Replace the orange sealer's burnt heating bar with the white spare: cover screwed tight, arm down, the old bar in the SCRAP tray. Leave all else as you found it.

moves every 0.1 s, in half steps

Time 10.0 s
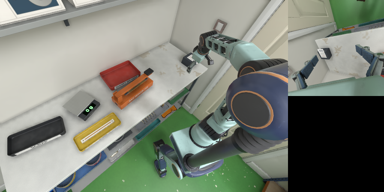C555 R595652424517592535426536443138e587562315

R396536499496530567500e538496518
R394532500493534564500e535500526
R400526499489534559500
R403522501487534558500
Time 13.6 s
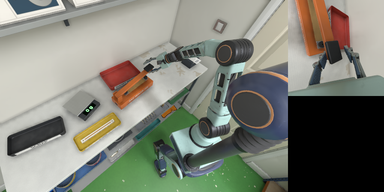C555 R517673439437572529440431540065e585571351

R475396477515480488500
R468396471515478488500
R463398468517478488500
R459402462518478490500
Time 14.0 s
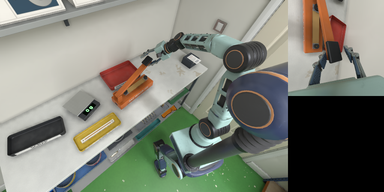C555 R511652433439575527428434522066e585566338

R453406457519476489500
R450414454519474487500
R444418450521472486500
R440422445523468488500
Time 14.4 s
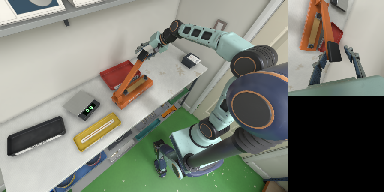C555 R502633423442577527420440499066e587564329

R436426440526466489500
R436436438528464488500
R432442435529460487500
R428448430531456487500
